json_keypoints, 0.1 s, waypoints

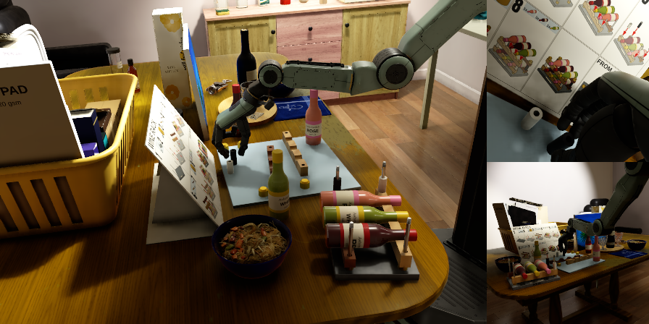R 725 -355 56, 0 0 -100, 89 -45 0, 26, tips 19 34 149, 31 79 149, 8 79 150, -14 49 80. Base. Camera 1233 747 666, -39 -79 -47, -88 47 -6
{"arm": {"points": [724.5, -355.2, 175.7, 704.1, -344.3, 55.8, 745.0, -365.0, 55.7], "thumb": [19.4, 33.9, 149.1], "index": [31.2, 78.7, 149.5], "middle": [7.9, 78.8, 149.6], "ring": [-13.6, 48.5, 79.6]}, "base": [0.0, 0.0, 0.000]}

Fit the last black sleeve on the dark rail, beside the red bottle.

{"arm": {"points": [724.0, -354.6, 176.4, 708.7, -346.8, 56.4, 740.3, -362.8, 56.5], "thumb": [19.4, 40.8, 148.1], "index": [31.2, 74.7, 149.5], "middle": [7.9, 74.7, 149.6], "ring": [-13.6, 48.5, 79.7]}, "base": [0.3, 0.0, 0.000]}
